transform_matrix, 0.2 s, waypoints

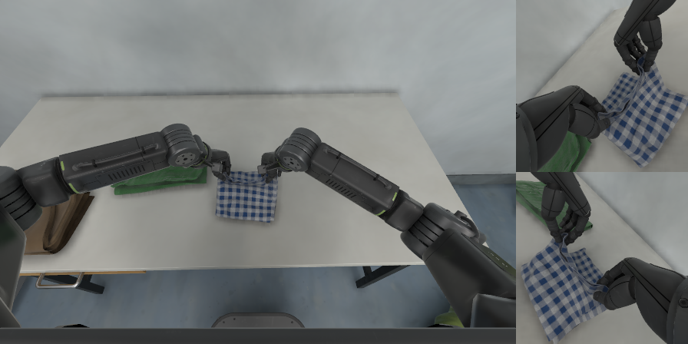R 493 -27 906, -20 10 -97, 93 32 -16, 0, tips 13 36 103, 19 46 106, 3 43 104, -11 39 103, -23 41 92. L 498 98 907, -21 -8 -97, -90 40 16, 0, tips 14 -37 102, 17 -49 105, 3 -48 104, -11 -44 102, -23 -46 92. Base. Head 0 54. Camera 127 0 1454, 58 0 -81, 0 -100 0
right matrix: -0.297 0.933 -0.203 0.493 0.942 0.320 0.095 -0.027 0.154 -0.163 -0.975 0.906; gripper: 0.000; thumb: 0.013 0.036 0.103; index: 0.019 0.046 0.106; middle: 0.003 0.043 0.104; ring: -0.011 0.039 0.103; little: -0.023 0.041 0.092
left matrix: -0.377 -0.901 -0.213 0.498 -0.912 0.401 -0.084 0.098 0.162 0.163 -0.973 0.907; gripper: 0.000; thumb: 0.014 -0.037 0.102; index: 0.017 -0.049 0.105; middle: 0.003 -0.048 0.104; ring: -0.011 -0.044 0.102; little: -0.023 -0.046 0.092
base: 0.000 0.000 0.000
head: 0.000 0.948

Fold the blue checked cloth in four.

right matrix: -0.296 0.912 -0.284 0.518 0.943 0.327 0.067 -0.029 0.154 -0.248 -0.956 0.888; thumb: 0.015 0.052 0.096; index: 0.017 0.033 0.101; middle: 0.003 0.040 0.103
left matrix: -0.380 -0.878 -0.291 0.522 -0.912 0.409 -0.043 0.097 0.156 0.249 -0.956 0.888; thumb: 0.015 -0.050 0.096; index: 0.017 -0.037 0.101; middle: 0.004 -0.045 0.103; little: -0.023 -0.045 0.092
